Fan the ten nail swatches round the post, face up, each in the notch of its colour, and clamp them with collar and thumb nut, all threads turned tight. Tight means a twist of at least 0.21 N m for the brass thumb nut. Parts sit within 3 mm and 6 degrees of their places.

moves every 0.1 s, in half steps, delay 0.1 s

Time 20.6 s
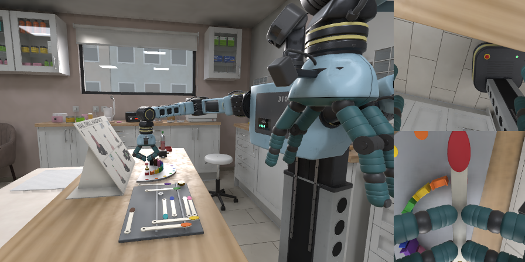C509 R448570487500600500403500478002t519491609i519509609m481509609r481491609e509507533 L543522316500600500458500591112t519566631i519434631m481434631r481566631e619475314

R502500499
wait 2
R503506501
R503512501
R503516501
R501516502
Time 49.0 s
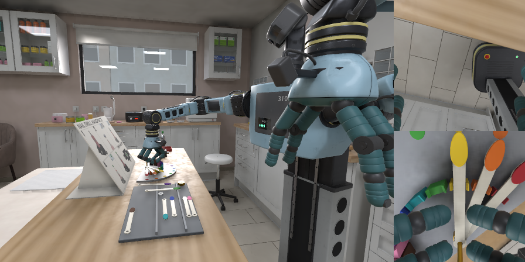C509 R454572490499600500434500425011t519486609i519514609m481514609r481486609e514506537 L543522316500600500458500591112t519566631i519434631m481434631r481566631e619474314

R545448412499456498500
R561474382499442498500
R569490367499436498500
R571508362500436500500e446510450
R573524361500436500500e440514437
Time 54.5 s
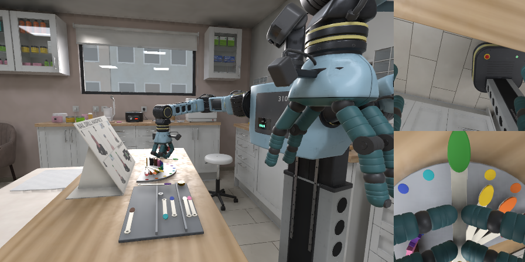C509 R467568489500600500461500408002t519491609i519509609m481509609r481491609e521503542 L543522316500600500458500591112t519566631i519434631m481434631r481566631e619474314

hold
R483500507
R465502515
R450504522
R445504524
R454502521
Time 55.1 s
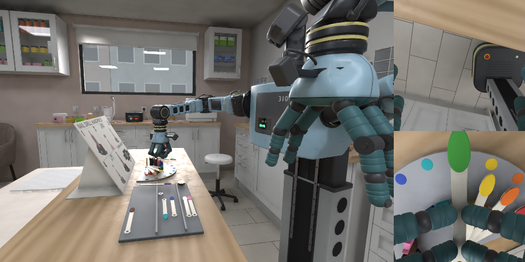C509 R462568490501600500461500408002t519491609i519509609m481509609r481491609e519504541 L543522316500600500458500591112t519566631i519434631m481434631r481566631e619474314

R468502517
R482502510
R491504505
R499506503
R501506502
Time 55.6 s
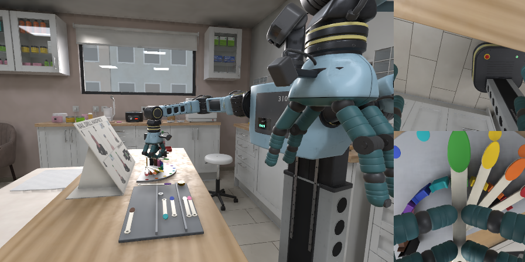C509 R455569493501600500461500408002t519491609i519509609m481509609r481491609e516505539 L543522316500600500458500591112t519566631i519434631m481434631r481566631e619474314

hold
R502502499
hold
R502500499
hold
hold
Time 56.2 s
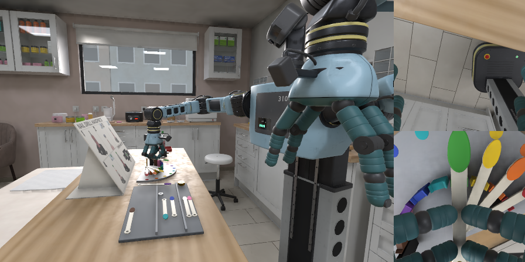C509 R455570494500600500461500408002t519491609i519509609m481509609r481491609e516505539 L543522316500600500458500591112t519566631i519434631m481434631r481566631e619474314

R503506501
R503512501
R503516501
R502514499
R502510499
hold
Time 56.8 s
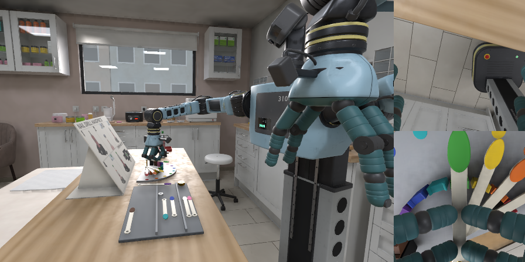C509 R455572494500600500461500408002t519491609i519509609m481509609r481491609e516505539 L543522316500600500458500591112t519566631i519434631m481434631r481566631e619474314

hold
hold
hold
R503514501t500502499m500495496
R503528501
R503536501
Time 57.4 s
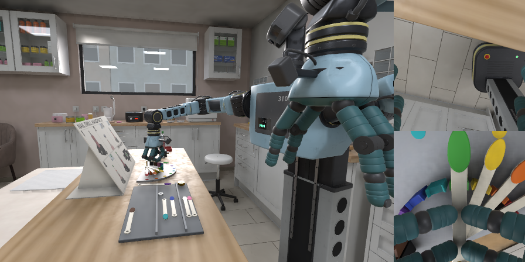C509 R455574494500600500461500408002t519491609i519509609m481509609r481491609e516506539 L543522316500600500458500591112t519566631i519434631m481434631r481566631e619474314

R503534501i500497498m500497497r500503498
Rt500501499i500499499m500499499r500501499
R502510499t500499500i500501500m500501500r500499500
Rt500497500i500504500m500503500r500496500
Rt500496500m500504500r500495500
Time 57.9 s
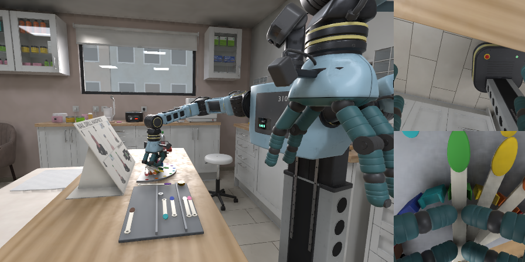C509 R455579494500600500461500408002t519491609i519509609m481509609r481491609e515507538 L543522316500600500458500591112t519566631i519434631m481434631r481566631e619474314

Rt500496500i500504500
Rr500498500
hold
Rm500501500
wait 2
R501472502
R502442499
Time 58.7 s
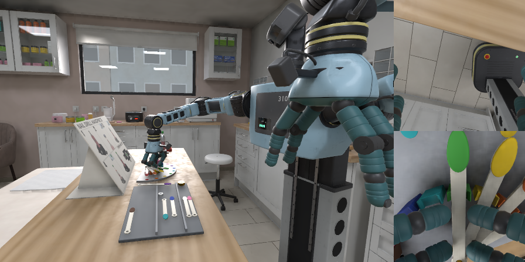C509 R455579494500600500461500408012t519486609i519514609m481514609r481486609e515507538 L543522316500600500458500591112t519566631i519434631m481434631r481566631e619474314

R506416486500504500500
R512410465500510500500
R524430423500522500500e476494485
R534458382500536500500e454500467
R541482352500544500500e437504449
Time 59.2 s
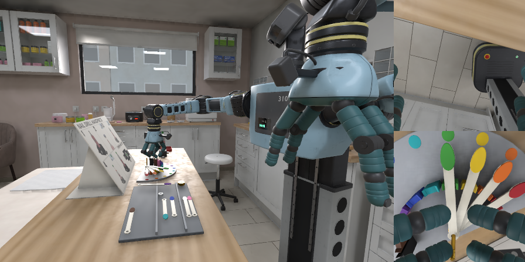C509 R457566489500600500456500410012t519486609i519514609m481514609r481486609e515505538 L543522316500600500458500591112t519566631i519434631m481434631r481566631e619474314

R545492339500548500500
R548496336500550500500
R550498335498550501500
R550506335498548501500
R548514336498548501500
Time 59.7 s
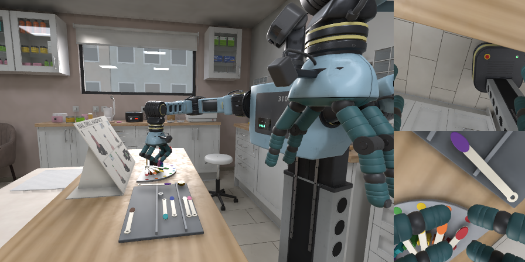C509 R465564458500600501430500429012t519486609i519514609m481514609r481486609e501507525 L543522316500600500458500591112t519566631i519434631m481434631r481566631e619474314

R548524336497548499500
R546534336497550499500e449524365
R547544340498550501500
R547548344496548501500
R543548360496542501500
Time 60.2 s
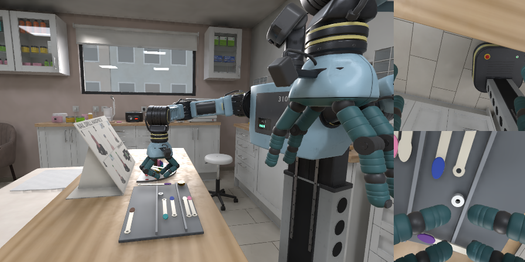C509 R475570422500600502409501459012t519486609i519514609m481514609r481486609e488513494 L543522316500600500458500591112t519566631i519434631m481434631r481566631e619475314

R537544379496536501500
R529536407496528501500
R522528432496522501500
R514516460
R507508481
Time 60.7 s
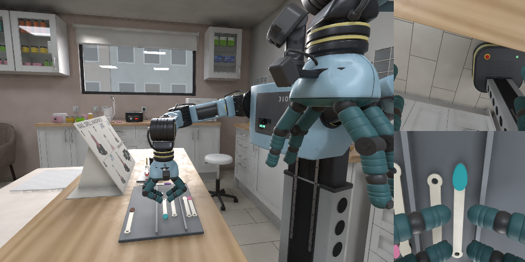C509 R481577401500600501402501479012t519486609i519514609m481514609r481486609e488517477 L543522316500600500458500591112t519566631i519434631m481434631r481566631e619475314

hold
hold
R501500502500500500500
hold
hold
R505506522501500496500
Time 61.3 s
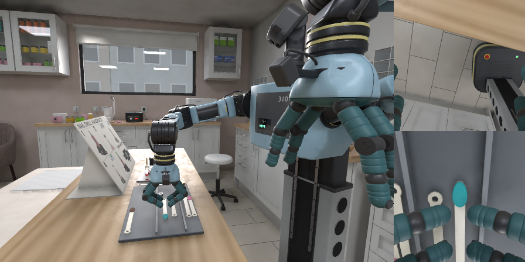C509 R482578399500600500402500482012t519486609i519514609m481514609r481486609e489518475 L543522316500600500458500591112t519566631i519434631m481434631r481566631e619475314

R507514542501500489500
R509520556501500485500e499506542
R510520558503500484500
R508520546503500489500
R505520530501500491500
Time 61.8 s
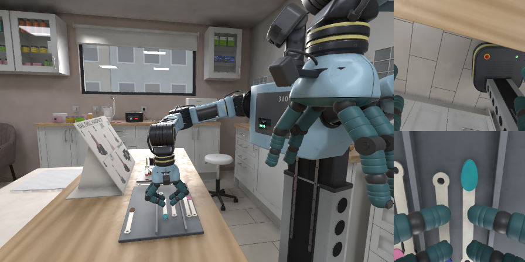C509 R483581406506600501402507482012t519486609i519514609m481514609r481486609e488519481 L543522316500600500458500591112t519566631i519434631m481434631r481566631e619475314

R505520515
R502518508501500497500
R501512504
hold
hold
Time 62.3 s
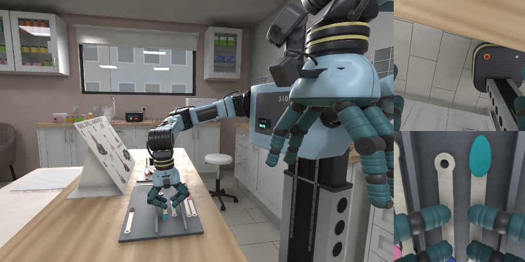C509 R484585409510599502402510482012t519486609i519514609m481514609r481486609e489521484 L543522316500600500458500591112t519566631i519434631m481434631r481566631e619475314

hold
hold
hold
Ri500500501
R501500504
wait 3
R505500503
R508500504
R512500505i500501501
R512500505
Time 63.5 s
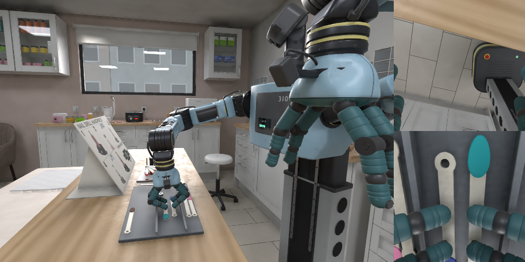C509 R484585409510599502402510482011t519486609i519514609m481514609r481486609e489521484 L543522316500600500458500591112t519566631i519434631m481434631r481566631e619475314

hold
hold
R503500503
hold
hold
hold
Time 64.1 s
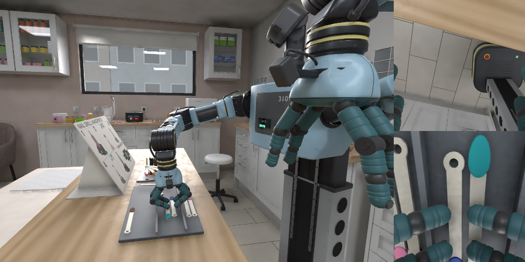C509 R486585410510599502402510482012t519486609i519514609m481514609r481486609e489521484 L543522316500600500458500591112t519566631i519434631m481434631r481566631e619474314

R501486497
R499474490499500504500
R494466468499500509500
R492468450496500514500
R491474444497500516500
R493480452496500514500
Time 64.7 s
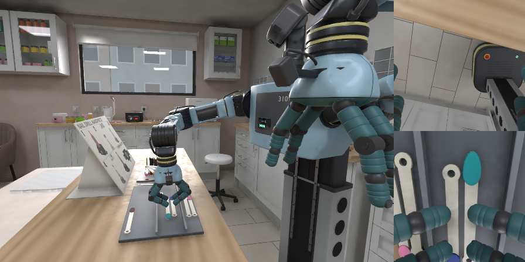C509 R484580404505600501402506482012t519486609i519514610m481514609r481486609e488519479 L543522316500600500458500591112t519566631i519434631m481434631r481566631e619474314

R494486468
Ri500500499
R499496496499500503500
R501498502
hold
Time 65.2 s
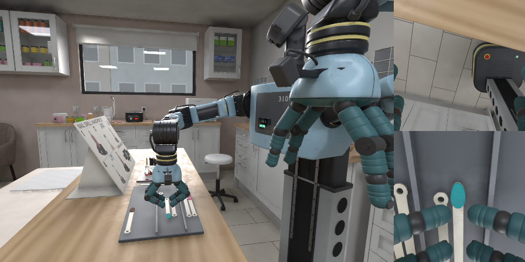C509 R483578399501600500402501482012t519486609i519514609m481514609r481486609e489518475 L543522316500600500458500591112t519566631i519434631m481434631r481566631e619474314

hold
R500506525
R496514545
R495518563e498500553
R493520563
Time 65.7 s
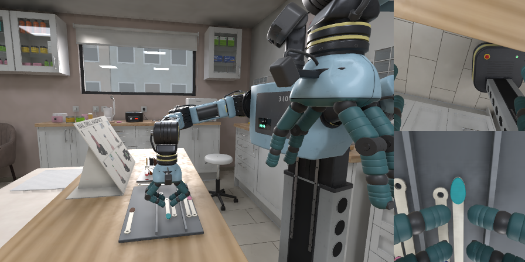C509 R483579403500600500402500482012t519486609i519514609m481514609r481486609e488519480 L543522315500600500458500591112t519566631i519434631m481434631r481566631e619474314

R494520548
R498524532
R499524517
R501524508
R501516504
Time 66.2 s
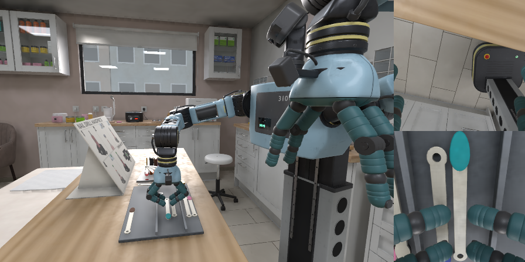C509 R482583410500600500402500482012t519486609i519514609m481514609r481486609e489519486 L543522316500600500458500591112t519566631i519434631m481434631r481566631e619474314

hold
hold
Rt500504501i500495501m500495501r500504501
R501502502
Rt500504501i500495500m500495500r500504501
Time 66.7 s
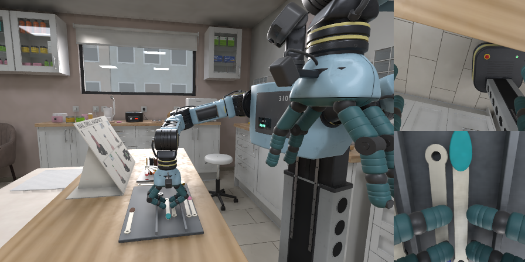C509 R482585410500600500402500482008t519488609i519512609m481512609r481488609e489520486 L543522316500600500458500591112t519566631i519434631m481434631r481566631e619474314

Rt500505501i500495500m500495500r500505501
Ri500495500m500495500
Rt500500499i500498498m500498498r500501499
Rt500502497i500496496m500496496r500503497
Ri500495495m500495495r500504496
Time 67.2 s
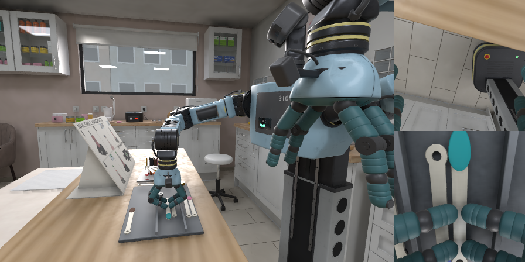C509 R482585410500600500402500482002t519491610i519509610m481509610r481491610e489520486 L543522316500600500458500591112t519566631i519434631m481434631r481566631e619474314

hold
hold
R501480502
R500460506500498500500
R498440528501490502500
R495434556500478500500
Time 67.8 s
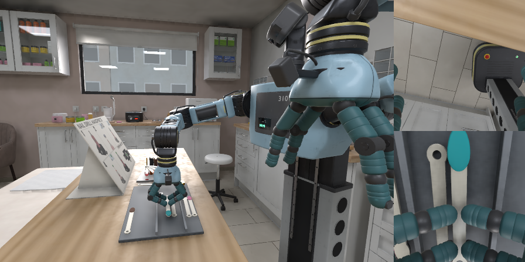C509 R482582411500600500402500481002t519491609i519509609m481509609r481491609e489519486 L543522316500600500458500591112t519566631i519434631m481434631r481566631e619474314

R491430595500460500500
R486432628500448500500
R484440652502440499500
R483448663502436499500e552456643
R483462669502430499500
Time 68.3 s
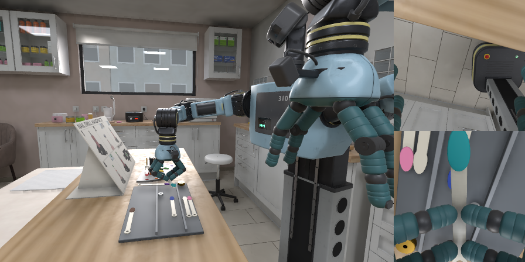C509 R479569432499600499412499453002t519491609i519509609m481509609r481491609e491513505 L543522316500600500458500591112t519566631i519434631m481434631r481566631e619474314

R481472672502426499500
R482482674501424497500
R483490676502424499500
R483498676504426499500
R483500671504428499500
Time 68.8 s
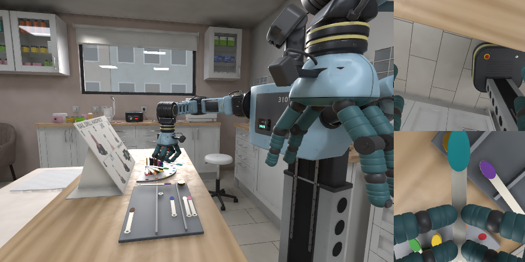C509 R475565466499600499446499416002t519491609i519509609m481509609r481491609e508506532 L543522316500600500458500591112t519566631i519434631m481434631r481566631e619475314

R483502657502434499500
R483504638502440499500
R478508602503452501500
R476512569503464501500
R481514538
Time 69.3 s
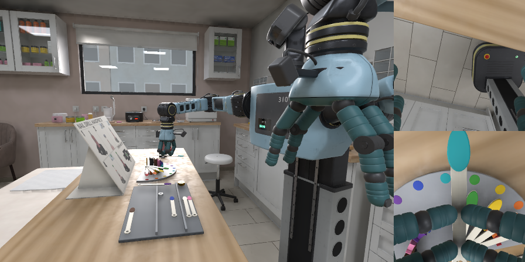C509 R470565493500600499484499401002t519491609i519509609m481509609r481491609e526502545 L543522316500600500458500591112t519566631i519434631m481434631r481566631e619475314

R489514518502490499500
hold
R501504502
hold
hold
hold
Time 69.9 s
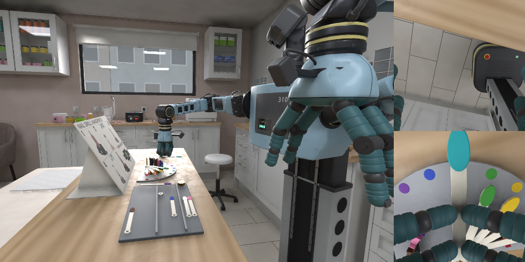C509 R468568496500600500491500400002t519491609i519509609m481509609r481491609e526502545 L543522316500600500458500591112t519566631i519434631m481434631r481566631e619475314

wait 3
R502498499
hold
hold
R484500501
R465502501
R446504503
R440504504
R449504504
